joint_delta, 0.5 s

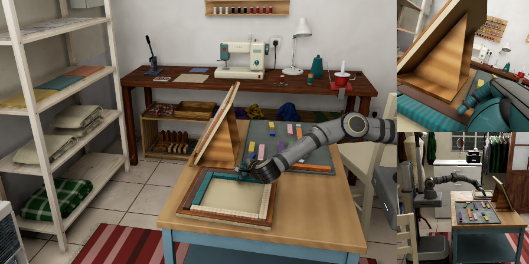R joints -5 74 39 50 78 -89 -31, 649 50 34, 51 -30 -81, -5 -94 33, 18, tips 13 17 105, 13 60 105, 5 37 60. Torso joints 468. Base. Camera 539 1178 702, 21 -89 -40, -98 -21 -3

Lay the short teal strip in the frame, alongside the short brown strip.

R457456397510602537495496t500504499i500500500m500500500 B500500500
